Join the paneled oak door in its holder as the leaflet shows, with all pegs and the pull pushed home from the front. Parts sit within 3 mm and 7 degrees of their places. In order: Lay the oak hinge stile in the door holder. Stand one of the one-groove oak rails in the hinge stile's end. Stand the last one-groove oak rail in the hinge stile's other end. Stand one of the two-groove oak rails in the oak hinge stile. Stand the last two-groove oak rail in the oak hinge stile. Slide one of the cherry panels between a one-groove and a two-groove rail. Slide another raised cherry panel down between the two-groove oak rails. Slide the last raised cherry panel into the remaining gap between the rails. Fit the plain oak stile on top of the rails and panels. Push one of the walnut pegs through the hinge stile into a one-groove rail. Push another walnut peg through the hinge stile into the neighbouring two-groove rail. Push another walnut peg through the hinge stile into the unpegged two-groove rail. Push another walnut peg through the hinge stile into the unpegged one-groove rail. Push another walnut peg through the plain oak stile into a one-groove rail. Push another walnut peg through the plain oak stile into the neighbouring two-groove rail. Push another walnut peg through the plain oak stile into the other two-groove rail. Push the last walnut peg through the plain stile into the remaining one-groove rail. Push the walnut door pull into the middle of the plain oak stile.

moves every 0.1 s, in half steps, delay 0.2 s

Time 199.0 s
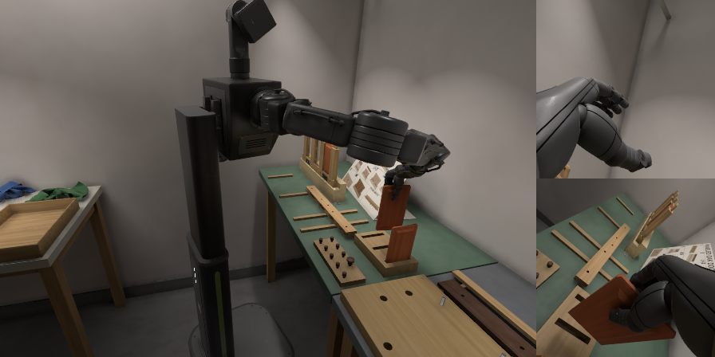C523 R599599451500600500476500597008t514527605i517548606m503547605r489544603l477543591e553535383 L552556591597512519506569428062t513498604i518423605m503423606r489422602l477422591e443600574

hold
Rt498517494r501495497
B499503502
B495511508
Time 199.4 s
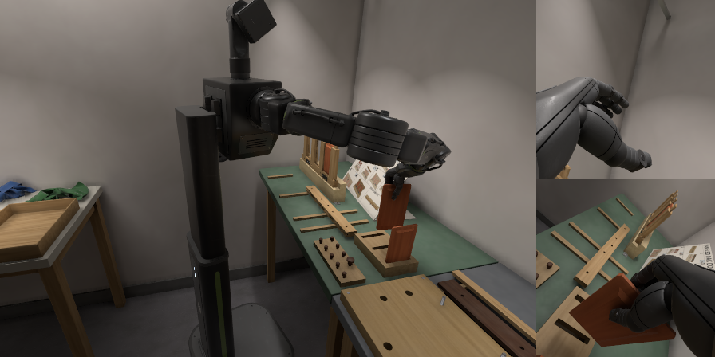C523 R599599451500600500476500597008t514527605i517548606m503547605r489543603l477543591e553535383 L552556591597512519506569428062t513498604i518423605m503423606r489422602l477422591e443600574

B490524517
Rt497517494 B485536527
B481546534
B477553539
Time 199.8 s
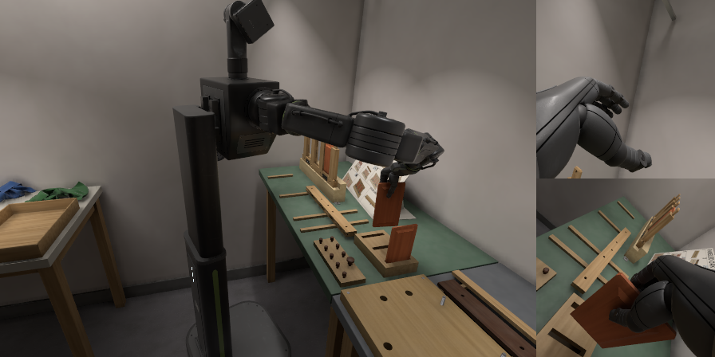C523 R594600462499600500472499596008t514527605i517548606m503547605r489543602l477543591e550535393 L541556600596512524509570429062t513498604i518423605m503423606r489422602l477422591e431600579

B475558542
B474559543
Rt496517493 B475556542
B477551538
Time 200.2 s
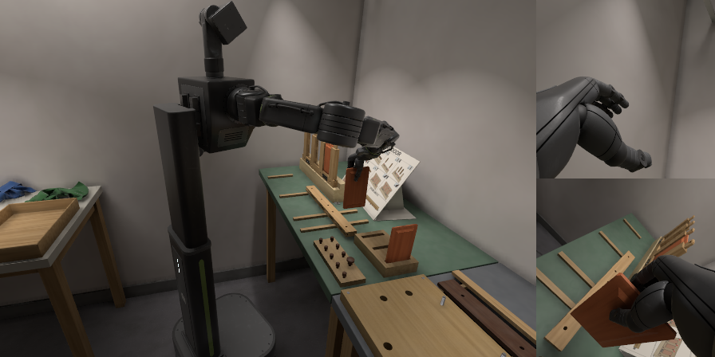C523 R571599498500600500459500591008t514527605i517548606m503547605r489543602l477543591e540535419 L499556627592512536519569430062t513498604i518423605m503423606r489422602l477422591e400600589

B481544533
B485534525
B491522516
B496510507
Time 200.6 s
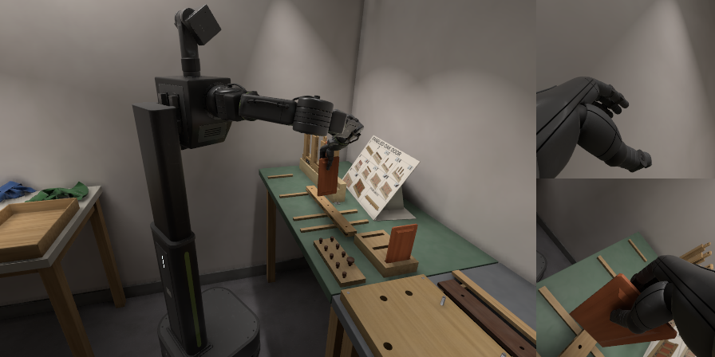C523 R555598517500600500452500588008t513527604i517548606m503547605r489543602l477543591e530535439 L473556640589512544525569432062t513498604i518423605m503423606r489422602l477422591e374600595

hold
hold
hold
hold
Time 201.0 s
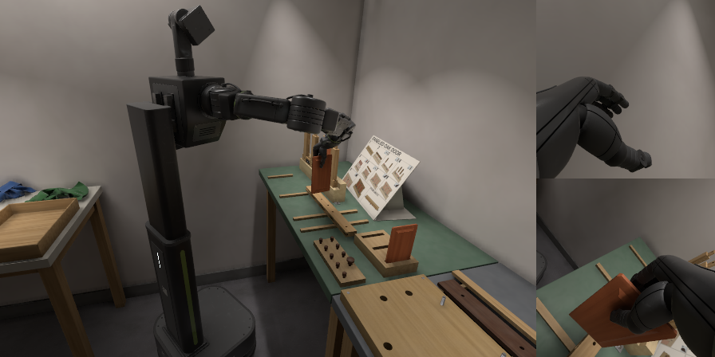C523 R554599519499600500451500587008t513527604i517548606m503547605r489543602l477543591e528535442 L471556641589512545525569432062t513498604i518423605m503423606r489422602l477422591e370600595

Rt496517494m501499499r502495497
hold
hold
Rr501496498
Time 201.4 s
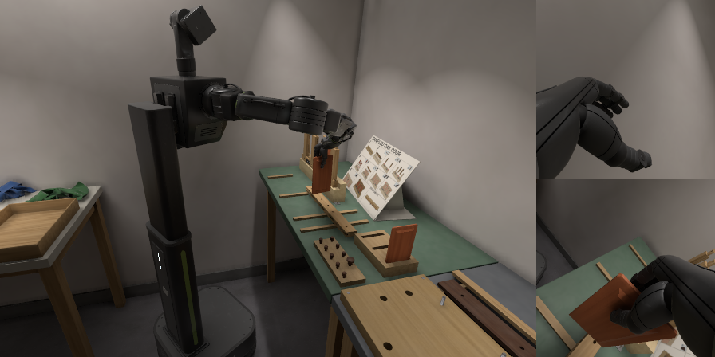C523 R554599519500600500451500587008t513526604i517548606m504547605r490544602l477543591e528535441 L470556641588512545525569432062t513498604i518423605m503423606r489422602l477422591e370600595

hold
hold
hold
hold
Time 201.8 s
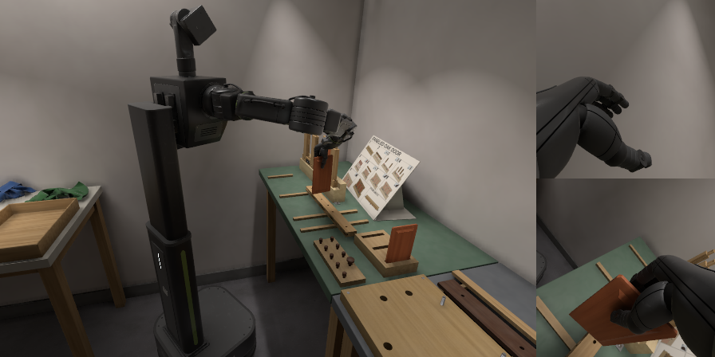C523 R554599519500600500451500587008t512526604i517547606m504547605r490544602l477543591e528535441 L470556641588512545525569432062t513498604i518423605m503423606r489422602l477422591e370600595

R498484513500508500500
R500468530500516500500
R504442555500530500500
R505422574500540500500
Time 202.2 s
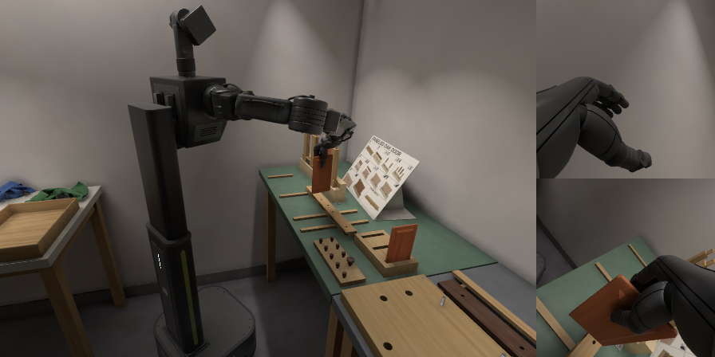C523 R554596522499600500455500590008t512526604i517547606m504547605r490544602l477543591e528535442 L470556641588512545525569432062t513498604i518423605m503423606r489422602l477422591e370600595

R507410588501546498500
R506404592501548498500
R508402593501550498500
R508402593501552498500
